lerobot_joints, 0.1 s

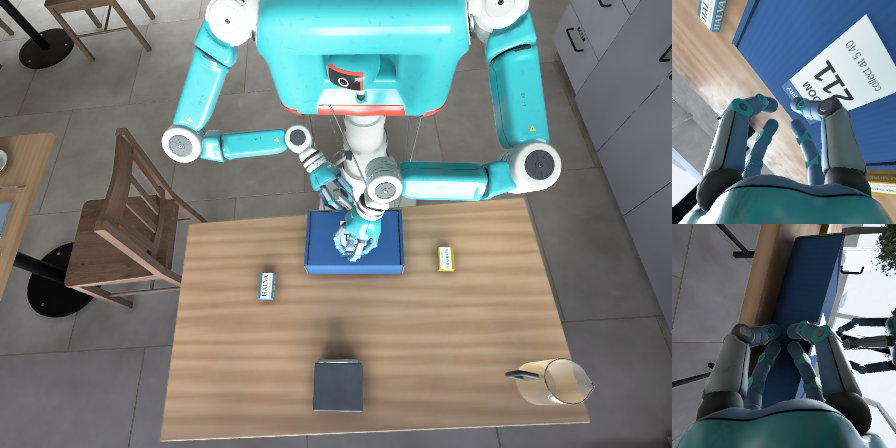R joints 37 40 -91 130 -28 -61 122, 311 -32 39, 65 60 -47, 72 -31 62, 17, tips 0 -15 123, 14 0 123, 0 15 124, -14 0 123. L joints 62 27 -64 106 45 -78 90, 457 -3 102, 37 -31 -87, -93 -14 -35, 25, tips 0 19 123, 18 0 123, 0 -19 123, -19 0 123. Torso joints 391. Base. Camera 763 61 918, -41 -12 -90, -9 99 -9
{"right_j1.pos": 36.7, "right_j2.pos": 40.3, "right_j3.pos": -90.9, "right_j4.pos": 130.3, "right_j5.pos": -27.9, "right_j6.pos": -60.8, "right_j7.pos": 122.5, "right_grip.pos": 13, "right_thumb_x.pos": 0.0, "right_thumb_y.pos": -14.8, "right_thumb_z.pos": 122.9, "right_index_x.pos": 14.4, "right_index_y.pos": 0.0, "right_index_z.pos": 123.0, "right_middle_x.pos": 0.0, "right_middle_y.pos": 15.5, "right_middle_z.pos": 123.6, "right_ring_x.pos": -14.5, "right_ring_y.pos": 0.0, "right_ring_z.pos": 123.1, "left_j1.pos": 61.8, "left_j2.pos": 27.1, "left_j3.pos": -63.8, "left_j4.pos": 106.1, "left_j5.pos": 45.2, "left_j6.pos": -77.6, "left_j7.pos": 89.7, "left_grip.pos": 19, "left_thumb_x.pos": 0.0, "left_thumb_y.pos": 19.3, "left_thumb_z.pos": 123.2, "left_index_x.pos": 18.4, "left_index_y.pos": 0.0, "left_index_z.pos": 122.6, "left_middle_x.pos": 0.0, "left_middle_y.pos": -18.6, "left_middle_z.pos": 123.3, "left_ring_x.pos": -19.5, "left_ring_y.pos": 0.0, "left_ring_z.pos": 123.3, "t1.pos": 391.5, "forward.pos": 0.0, "left.pos": 0.0, "turn_left.pos": 0.0}

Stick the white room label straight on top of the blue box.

{"right_j1.pos": 36.7, "right_j2.pos": 40.3, "right_j3.pos": -90.8, "right_j4.pos": 130.3, "right_j5.pos": -27.8, "right_j6.pos": -60.7, "right_j7.pos": 122.5, "right_grip.pos": 16, "right_thumb_x.pos": 0.0, "right_thumb_y.pos": -14.8, "right_thumb_z.pos": 122.9, "right_index_x.pos": 14.7, "right_index_y.pos": 0.0, "right_index_z.pos": 123.2, "right_middle_x.pos": 0.0, "right_middle_y.pos": 18.1, "right_middle_z.pos": 124.4, "right_ring_x.pos": -14.4, "right_ring_y.pos": 0.0, "right_ring_z.pos": 123.4, "left_j1.pos": 61.5, "left_j2.pos": 24.8, "left_j3.pos": -63.3, "left_j4.pos": 105.4, "left_j5.pos": 41.1, "left_j6.pos": -82.5, "left_j7.pos": 98.2, "left_grip.pos": 19, "left_thumb_x.pos": 0.0, "left_thumb_y.pos": 19.6, "left_thumb_z.pos": 123.4, "left_index_x.pos": 18.8, "left_index_y.pos": 0.0, "left_index_z.pos": 122.7, "left_middle_x.pos": 0.0, "left_middle_y.pos": -18.9, "left_middle_z.pos": 122.6, "left_ring_x.pos": -19.8, "left_ring_y.pos": 0.0, "left_ring_z.pos": 123.6, "t1.pos": 391.5, "forward.pos": 0.0, "left.pos": 0.0, "turn_left.pos": 0.0}
